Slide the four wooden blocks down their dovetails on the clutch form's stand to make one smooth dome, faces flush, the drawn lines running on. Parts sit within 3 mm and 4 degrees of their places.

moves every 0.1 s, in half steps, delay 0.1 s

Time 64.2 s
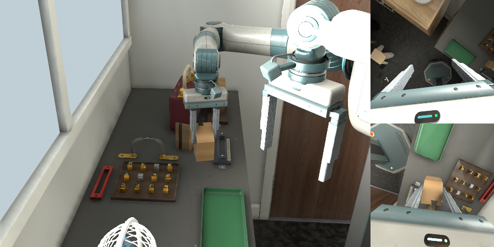C528 R514663534499600500401499484056e525607616 L550612417500600500438500578128e624558377

R510400537
R514426560500506498500
R521450592500508500500
R526466621500510500500
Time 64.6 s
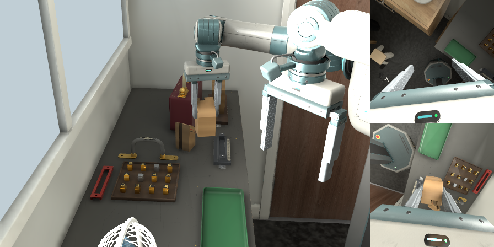C528 R515647540500600500401500487056e530601623 L550612417501600500438500578128e624558377

R532478644500510500500e645418623
R535482656500510500500e669414619
R537488660500510500500e679422602
R537492660502512500500e681432586
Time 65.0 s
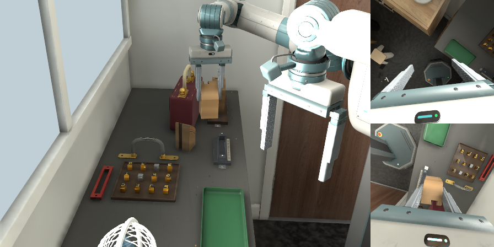C528 R519643563500600500400500492056e556587643 L550612417500600500438500578128e624559377

R537496660502512500500e680446570
R536498662502512500500e674460553
R536502662500512500500e667474540
R536506662500512500500e656486529
